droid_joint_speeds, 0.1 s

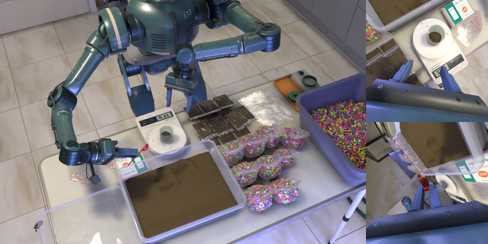R joints 47 53 -27 70 121 -94 36, 508 -304 155, 5 90 -44, -40 -38 -83, 15. L joints 97 11 -94 119 -105 75 -114, 343 -74 122, 27 -26 -93, -70 -72 0, 68. Torso joints 210. Base. Camera 1314 -442 1233, -61 24 -76, 39 92 -2

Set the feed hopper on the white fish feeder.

[-0.66, 0.73, 0.12, 0.32, 0.41, 0.07, 1.04, 1.00, -0.01, -0.13, 0.03, -0.25, 0.15, 0.07, 0.01, 0.38, 0.000, 0.000, 0.000, 0.00]
